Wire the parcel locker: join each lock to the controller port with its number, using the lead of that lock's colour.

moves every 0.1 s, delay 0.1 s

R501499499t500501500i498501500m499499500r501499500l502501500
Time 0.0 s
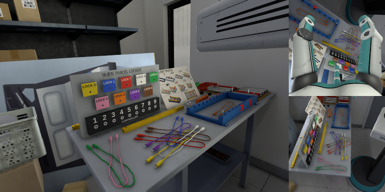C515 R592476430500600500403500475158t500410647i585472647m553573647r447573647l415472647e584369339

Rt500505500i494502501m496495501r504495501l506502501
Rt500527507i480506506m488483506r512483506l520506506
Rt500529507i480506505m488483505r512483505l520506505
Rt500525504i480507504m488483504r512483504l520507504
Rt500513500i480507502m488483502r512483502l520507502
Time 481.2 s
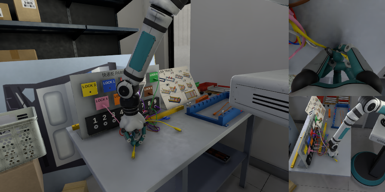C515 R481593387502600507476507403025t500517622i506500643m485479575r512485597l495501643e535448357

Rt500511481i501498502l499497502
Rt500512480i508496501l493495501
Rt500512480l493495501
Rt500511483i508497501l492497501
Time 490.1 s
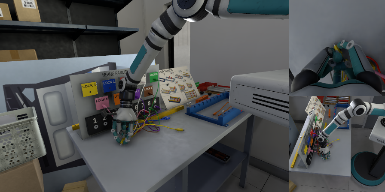C515 R466593398484594468542535584025t500517620i515495647m485479575r512485597l485495647e537465374

hold
hold
Rt500511480
hold
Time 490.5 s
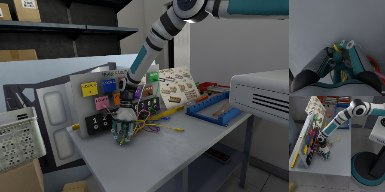C515 R466593398484593468541536584025t500516622i515495647m485479575r512485597l485495647e537465374

R502499502496501503500t500512480
R502500506490502506500t500511482
R502500506490502505500t500511483
R502500502
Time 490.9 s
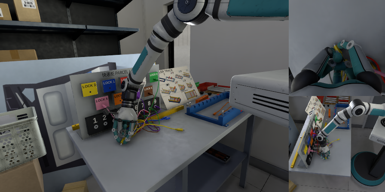C515 R466594399480590461541544580025t500517621i515495647m485479575r512485597l485495647e538468377

R501500499499501501500
Rt500511480
hold
Rt500512480
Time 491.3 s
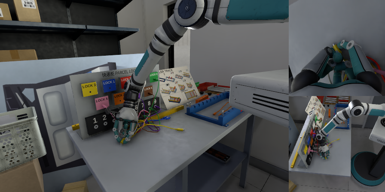C515 R466594399478588458541548577025t500516621i515495647m485479575r512485597l485495647e539470379

Rt500511482
R502499500t500511483
R503499503
R504499504
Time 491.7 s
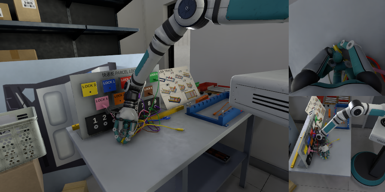C515 R466594399478588458541548577025t500516621i515495647m485479575r512485597l485495647e539470379

Rt500511480
R502500500t500512479
hold
Rt500511482
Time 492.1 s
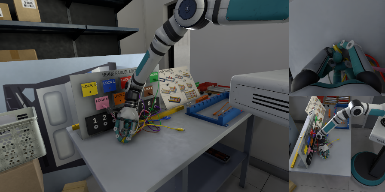C515 R467594401478588457541548577025t500517620i515495647m485479575r512485597l485495647e539470380

Rt500511483i501500500
hold
Ri501501500
Rt500511480
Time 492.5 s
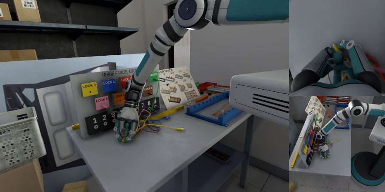C515 R467594401478588458541548577025t500516622i515495646m485479575r512485597l485495647e539470380

Ri501502501l499501500
hold
Rt500511482
Rt500511483i502502501
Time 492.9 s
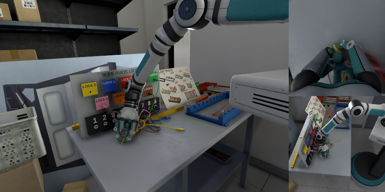C515 R467594401478588458541548577025t500516620i515495647m485479575r512485597l484495647e539470380

hold
hold
Rt500511480i502501500l508502499
Ri490504497l513504494
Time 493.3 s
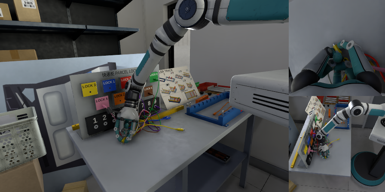C515 R467594401478588458541548577025t500516622i515495647m485479574r512485597l484496647e539470380

Rt500512480i486505493l514504493
Rt500511483l517505489
Rl517504489
Rl517503489
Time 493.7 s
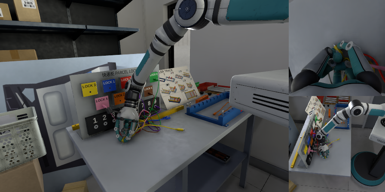C515 R467594401478588458541548577025t500517621i513496647m485479575r512485597l490498645e539470380

Rl515502490
Rt500511480l515501490
Ri487504492
hold
